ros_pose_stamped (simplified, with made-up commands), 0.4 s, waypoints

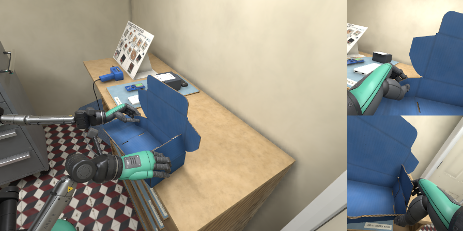R 546 -120 883, 42 10 -90, 89 -26 38, 79, tips 14 0 124, 21 96 126, 4 93 125, -12 89 122, -28 90 109. L 619 163 848, 68 -58 -44, -73 -54 -42, 0, tips 17 -43 122, 21 -57 124, 4 -51 125, -13 -50 122, -28 -53 109. Base. Camera 394 -428 1366, 45 65 -61, 85 -52 7
right_pose: {position: {x: 0.5462, y: -0.1196, z: 0.8834}, orientation: {x: 0.767, y: 0.603, z: 0.198, w: 0.093}}
right_gripper: {position: 0.0793}
right_thumb: {thumb_x: 0.0145, thumb_y: 0.0000, thumb_z: 0.1243}
right_index: {index_x: 0.0210, index_y: 0.0958, index_z: 0.1255}
right_middle: {middle_x: 0.0039, middle_y: 0.0927, middle_z: 0.1253}
right_ring: {ring_x: -0.0124, ring_y: 0.0891, ring_z: 0.1218}
right_little: {little_x: -0.0276, little_y: 0.0903, little_z: 0.1087}
left_pose: {position: {x: 0.6191, y: 0.1627, z: 0.8482}, orientation: {x: 0.701, y: -0.478, z: 0.526, w: 0.057}}
left_gripper: {position: 0.0000}
left_thumb: {thumb_x: 0.0172, thumb_y: -0.0433, thumb_z: 0.1220}
left_index: {index_x: 0.0214, index_y: -0.0569, index_z: 0.1243}
left_middle: {middle_x: 0.0036, middle_y: -0.0509, middle_z: 0.1249}
left_ring: {ring_x: -0.0128, ring_y: -0.0502, ring_z: 0.1218}
left_little: {little_x: -0.0276, little_y: -0.0528, little_z: 0.1092}
base: {forward: 0.0000, left: 0.0000, turn_left: 0.000}

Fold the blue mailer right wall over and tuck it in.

right_pose: {position: {x: 0.5502, y: -0.1208, z: 0.8884}, orientation: {x: 0.741, y: 0.623, z: 0.224, w: 0.110}}
right_gripper: {position: 0.0863}
right_thumb: {thumb_x: 0.0147, thumb_y: -0.0033, thumb_z: 0.1243}
right_index: {index_x: 0.0209, index_y: 0.0965, index_z: 0.1256}
right_middle: {middle_x: 0.0039, middle_y: 0.0970, middle_z: 0.1253}
right_ring: {ring_x: -0.0125, ring_y: 0.0968, ring_z: 0.1218}
right_little: {little_x: -0.0277, little_y: 0.0988, little_z: 0.1056}
left_pose: {position: {x: 0.6191, y: 0.1626, z: 0.8484}, orientation: {x: 0.701, y: -0.478, z: 0.526, w: 0.056}}
left_thumb: {thumb_x: 0.0162, thumb_y: -0.0703, thumb_z: 0.1070}
left_index: {index_x: 0.0196, index_y: -0.0360, index_z: 0.1138}
left_middle: {middle_x: 0.0053, middle_y: -0.0360, middle_z: 0.1160}
left_ring: {ring_x: -0.0128, ring_y: -0.0511, ring_z: 0.1218}
left_little: {little_x: -0.0276, little_y: -0.0527, little_z: 0.1092}
base: {forward: 0.0006, left: -0.0002, turn_left: 0.000}
